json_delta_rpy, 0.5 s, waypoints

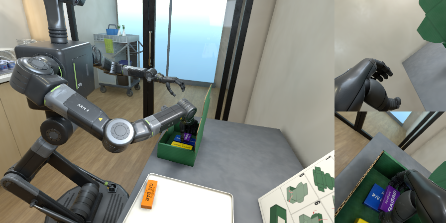R 552 12 38, 0 0 -100, 31 95 0, 67, tips 14 6 124, 21 88 126, 4 89 125, -13 89 122, -28 85 109. L 527 359 147, 59 -19 -79, -75 25 -62, 54, tips 15 -12 124, 21 -81 125, 4 -82 125, -12 -82 122, -28 -84 109. Base. Camera 450 -799 557, 1 90 -43, 100 1 5

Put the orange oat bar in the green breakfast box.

{"right": {"position": {"x": -13.4, "y": -41.3, "z": 69.7}, "rotation": {"roll": 0.0, "pitch": -0.1, "yaw": -3.2}, "grip": 0.55, "thumb": {"thumb_x": 1.1, "thumb_y": 7.1, "thumb_z": 0.1}, "index": {"index_x": 0.0, "index_y": -7.3, "index_z": 0.1}, "middle": {"middle_x": 0.0, "middle_y": -9.7, "middle_z": 0.2}, "ring": {"ring_x": 0.0, "ring_y": -9.2, "ring_z": 0.1}, "little": {"little_x": 0.1, "little_y": -1.1, "little_z": -0.2}}, "left": {"position": {"x": 0.1, "y": 0.1, "z": 0.0}, "grip": 0.57, "thumb": {"thumb_x": 0.0, "thumb_y": -0.4, "thumb_z": 0.1}, "index": {"index_x": 0.0, "index_y": -0.2, "index_z": 0.0}, "middle": {"middle_x": 0.0, "middle_y": 0.4, "middle_z": 0.0}, "ring": {"ring_x": 0.0, "ring_y": 0.2, "ring_z": 0.0}}, "base": {"forward": 0.1, "left": 0.2, "turn_left": 0.0}}
